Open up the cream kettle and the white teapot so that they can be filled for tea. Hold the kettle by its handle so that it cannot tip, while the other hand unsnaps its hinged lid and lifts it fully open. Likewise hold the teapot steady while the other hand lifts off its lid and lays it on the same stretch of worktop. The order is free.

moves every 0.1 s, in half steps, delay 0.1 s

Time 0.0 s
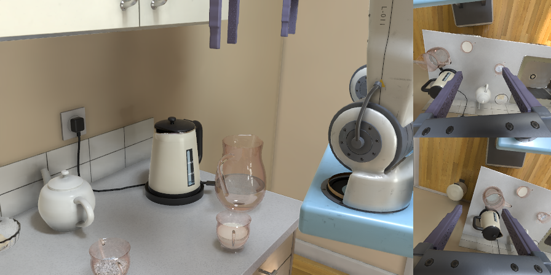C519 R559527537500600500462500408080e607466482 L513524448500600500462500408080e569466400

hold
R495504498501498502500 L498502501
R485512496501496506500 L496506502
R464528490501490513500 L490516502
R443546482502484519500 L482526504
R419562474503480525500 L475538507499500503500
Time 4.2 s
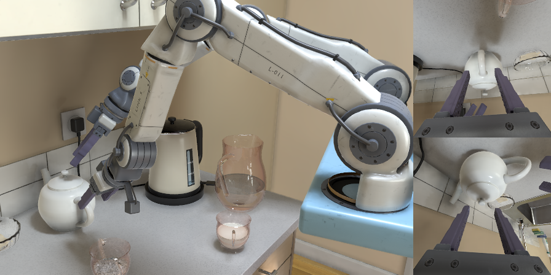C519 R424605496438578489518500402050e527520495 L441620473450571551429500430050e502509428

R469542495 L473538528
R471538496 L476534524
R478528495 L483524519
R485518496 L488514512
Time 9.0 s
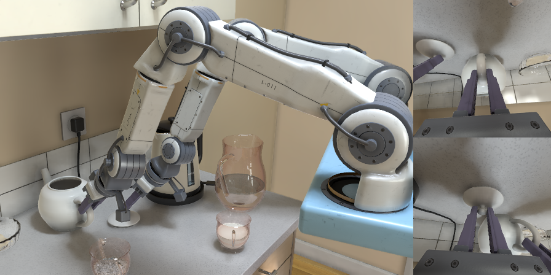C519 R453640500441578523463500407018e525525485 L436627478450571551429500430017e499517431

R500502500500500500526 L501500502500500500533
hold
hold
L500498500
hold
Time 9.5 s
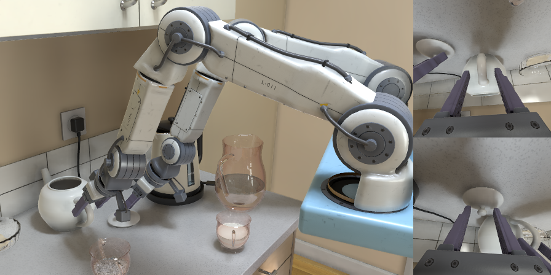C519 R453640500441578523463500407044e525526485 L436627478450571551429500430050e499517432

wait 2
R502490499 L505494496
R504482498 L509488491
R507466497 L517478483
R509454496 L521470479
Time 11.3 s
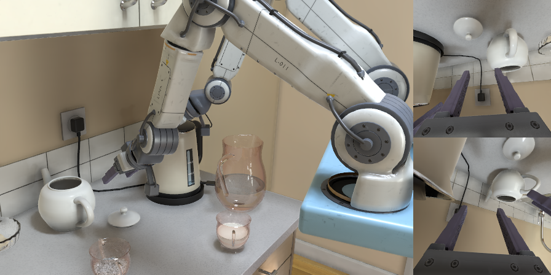C519 R464591521416554508497509400059e550490507 L454608490452562563422502438050e511501435

R558444601494474525500 L547460558512512507500
R562454604493472523500 L545460558512512507500
R566468604492472521500 L547460558512512507500
R571482604491470519500 L549458561512512507500
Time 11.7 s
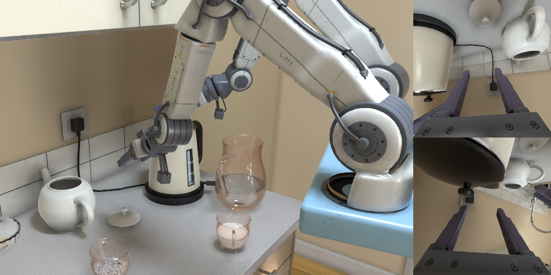C519 R474581538409541493511507401059e559490524 L462601499454555570417502444050e516498439

R574498602491466518500 L549458561512512507500
R579512598492462515500 L551460562512512507500
R583532592492458511500 L552460564512512507500
R584550584494456505500 L552462564511512508500
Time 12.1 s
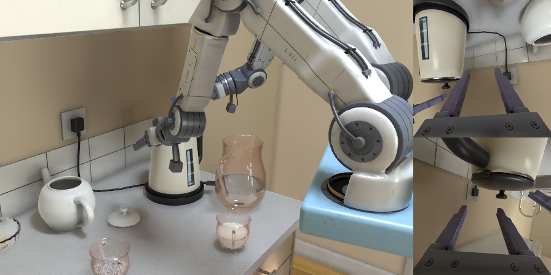C519 R486581556409531473530503405059e568501543 L471594510457548576414502450050e521496443

R582570576496454500500 L550464565511510508500
R578586567498454496500 L548468564510510507500
R570600555499456494500 L547470562510510507500
R558606548503460492500 L543474559510510507500
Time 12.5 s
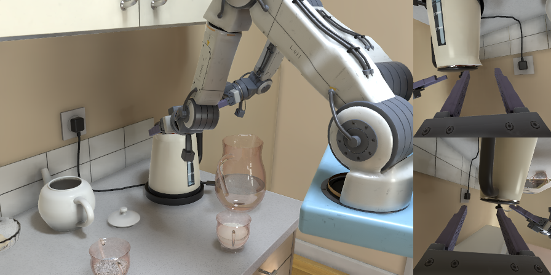C519 R498590568418529451551501414059e572517555 L478589520459542581411501454050e525495446

R541600536505466491500 L538480553507508506500
R525586526507474492500 L529484544506506504500
R511564515506482495500 L521490530504504503500
R504542509505490497500 L513494518
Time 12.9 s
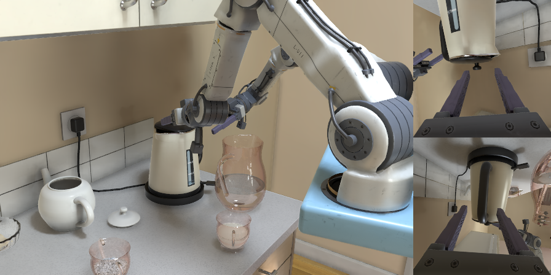C519 R507609575433534434570499428059e573546562 L486585530462537585409500459050e530495450

R500522504 L507498510
hold
hold
hold
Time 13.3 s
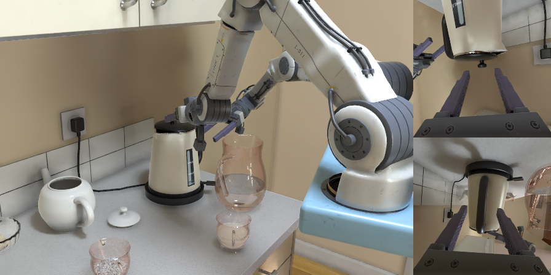C519 R508613576435536433572500431059e572550562 L487584532463536585408500460050e531496451

hold
hold
R498498501
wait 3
R492502493 L495504509
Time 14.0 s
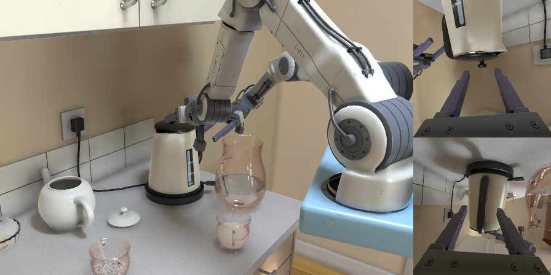C519 R507613576435536433572500430059e572550562 L487584532463536585408500460050e531496451

R485508483 L491508519
R473514471 L486514535
R465520463 L481518544
R464520462 L480520547
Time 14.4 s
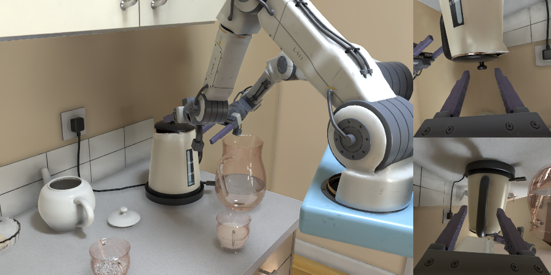C519 R504615572435536433572500430059e570549561 L485586537463536585408500460050e530499454

R468518464 L480518542
R477512475 L486512531
R483508483 L492508521
L496504511
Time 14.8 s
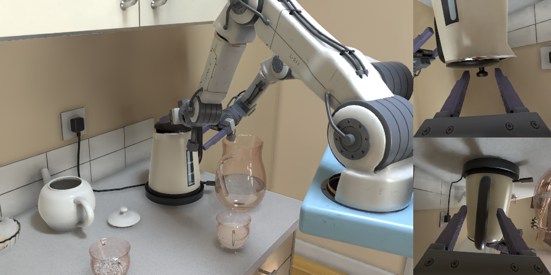C519 R499617567435536433572500430059e567548559 L482589542463536585408500460050e529503456

hold
R499500498
R499500498500500500460 L500500500500500500460
R500500500500500500460 L500500500500500500460
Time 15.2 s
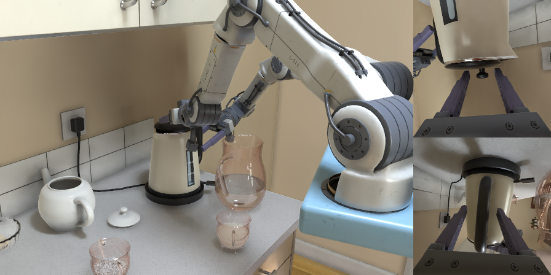C519 R498618566435536433572500430059e566548559 L482589543463536585408500460032e528504457

R500500500500500500460 L500500500500500500468
L500500500
hold
R502500499500500500460
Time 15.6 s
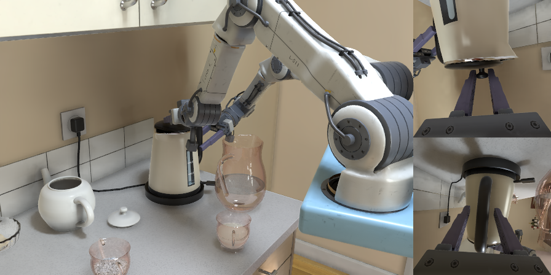C519 R498618566435536433572500431022e566549559 L482589543463536585408500460023e528504457

R500500500500500500478
hold
hold
hold
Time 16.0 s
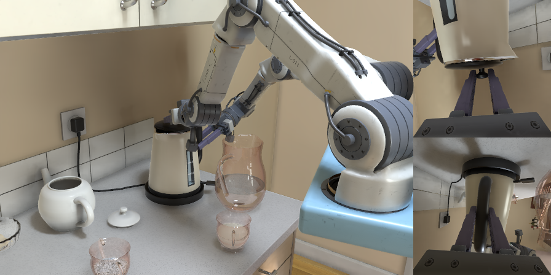C519 R498618566435536433572500430023e566549559 L482589543463536585408500460023e528504457

hold
hold
R502500499
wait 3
L500498500499500503500
L500496500495500504500
L501492502491500509500
L502488504485500511500
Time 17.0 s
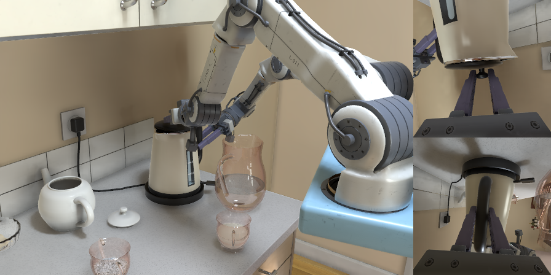C519 R498618566435536433572500430023e566548559 L482589543463536585408500460023e528504457

L503480505480500518500
L506474508475502523500
L507474510472502526500
L508472512472502529500
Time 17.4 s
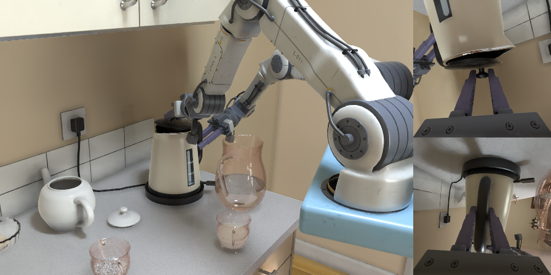C519 R498618566435536433572500430023e566548559 L482586544458543580409484461023e533499456

L509472515472502529500
L509474515472504529500
L510476517473504528500
L510478517474506525500
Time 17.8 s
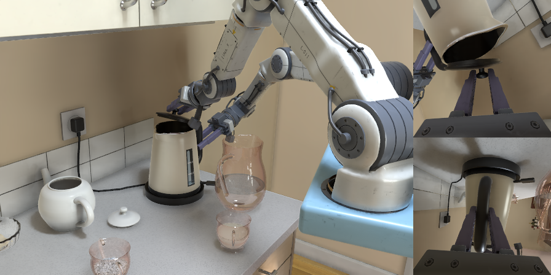C519 R498618566435535433572500430023e566548559 L484582546451549572414461467023e539496457

L510480517476506524500
L510482517477506522500
L510484517479504521500
L510486517479504521500
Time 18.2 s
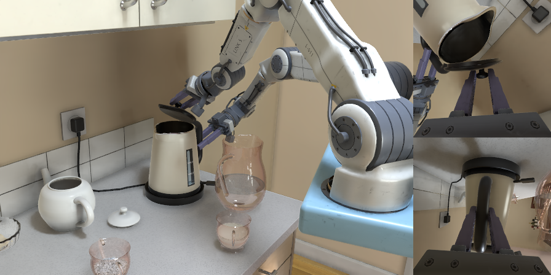C519 R498618566435535433572500430023e566548559 L485579549446551567419447476023e542496458

L511488519477506522500
L514488520477506522500
L514490520475506523500
L515490522473506523500
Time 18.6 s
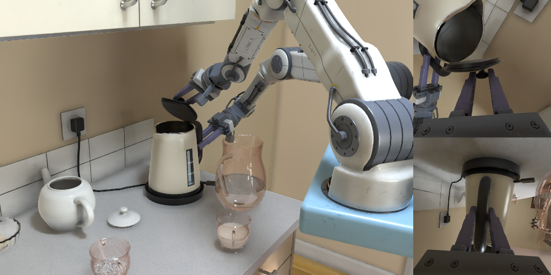C519 R498618566435535433572500430023e566548559 L488577552440553560427432488023e546497461

L516492524470508525500
L516494525469508528500
L517496527469510528500
L517498527468510526500
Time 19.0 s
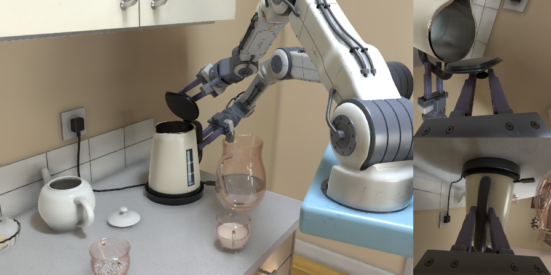C519 R498618566435535433572500430023e566548559 L490576555435554554437423501023e549499464

L516500524471508523500
L514502520475506518500
L509502514484504512500
L506502508490502507500
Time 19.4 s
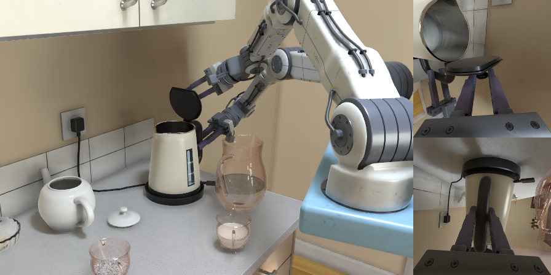C519 R499618566435535433572500430023e566548559 L493575560429553547450416520023e553505469

L503502505495502504500
hold
hold
L501502502
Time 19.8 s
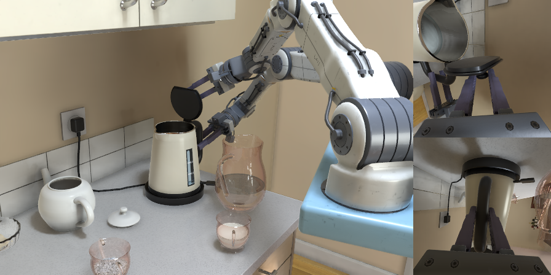C519 R499618566435535433572500430023e566548559 L493575560428553545452416523023e553506469

hold
R500500500499498498527 L501502502500500500522
hold
hold
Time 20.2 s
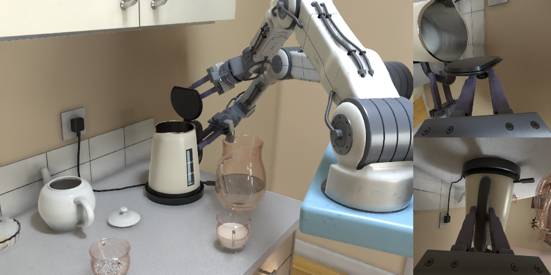C519 R499618566435535433572500430048e566549559 L493576561429553545452416523042e553506469

R500498500502500499500
hold
hold
hold
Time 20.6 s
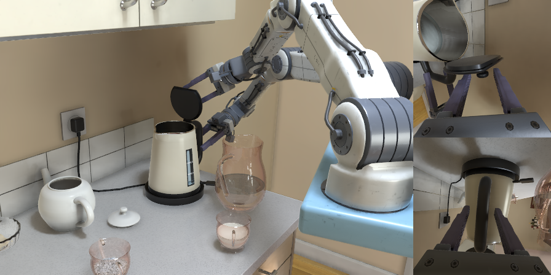C519 R499618567435536433572500431050e566548559 L493576561428553545452416523045e553506469

R508498507 L508492494
R517492517 L518484487
R534482535 L539470475
R550472550 L555460466
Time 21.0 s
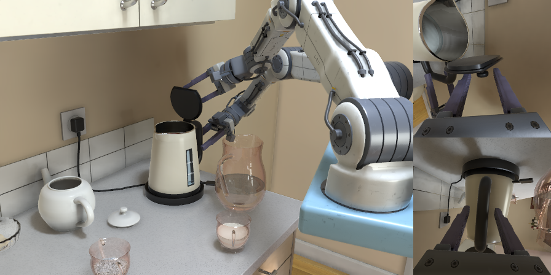C519 R500617568435536433572500431050e568548560 L495574559428553545452415523045e555503468

R559466561 L567452460
R562466562 L566450458
R548472550 L554460464
R535480537 L536472474
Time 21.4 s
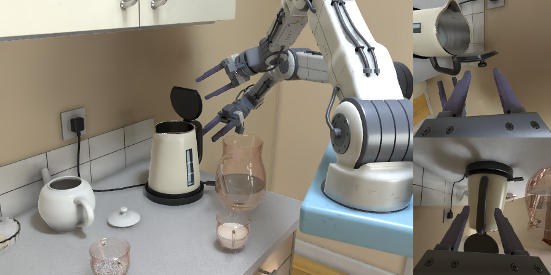C519 R510612578435536433572500430050e575551563 L506566553429553546452415523045e561493461

R519490517 L520486486
R508496507
hold
hold
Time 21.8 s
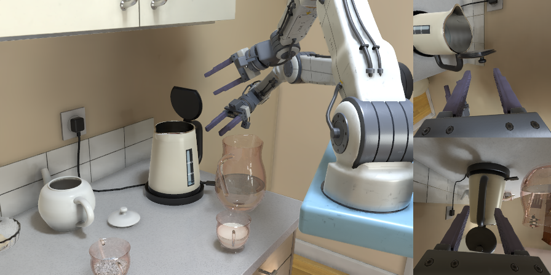C519 R513610581435536433572500431050e576552563 L509564550428553545452415523045e562491459

hold
hold
hold
hold
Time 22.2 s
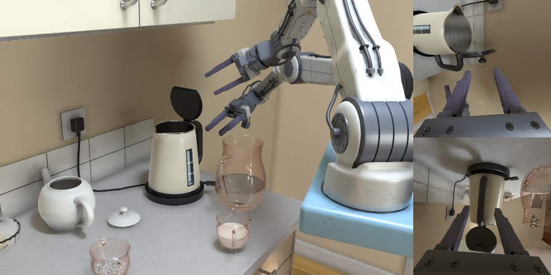C519 R513610581435536433572500431050e576552563 L510564550428553545452415523045e562491459

hold
hold
hold
hold
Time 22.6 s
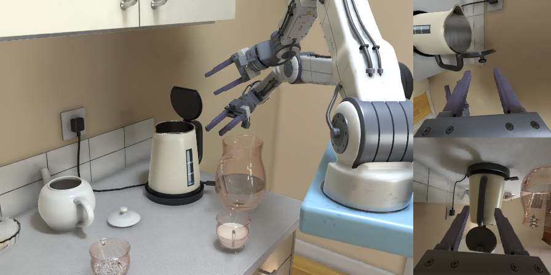C519 R513610581435536433572500430050e576552563 L509564550428553545452416523045e562491460

done
